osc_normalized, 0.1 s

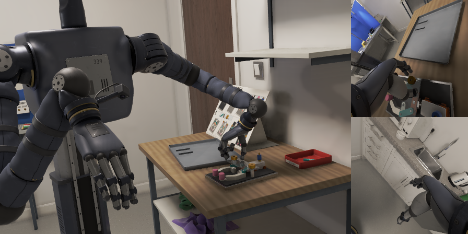R 469 -133 262, 0 0 -100, 100 0 0, 96, tips 15 -12 123, 21 106 124, 4 106 125, -13 107 122, -28 104 102. L 98 554 66, 0 0 -100, 91 41 0, 46, tips 16 -16 124, 24 -77 125, 7 -77 125, -10 -40 65, -22 -39 59. Base. Camera 1059 -403 524, -79 57 -20, 60 80 -9

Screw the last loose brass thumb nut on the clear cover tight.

[0.000, 0.000, 0.000, 0.000, 0.000, 0.000, -1.00, 0.000, 0.000, 0.000, 0.000, 0.000, 0.000, 0.000, 0.000, 0.000, 0.000, 0.000, 0.000, 0.000, 0.000, 0.000, 0.000, 0.000, 0.025, 0.000, 0.000, 0.000, 0.05, 0.000, 0.000, 0.000, 0.000, 0.000, 0.000, 0.000, 0.000, 0.000, 0.000, 0.000, 0.000, 0.000, 0.000, 0.000, 0.000, 0.000, 0.000]
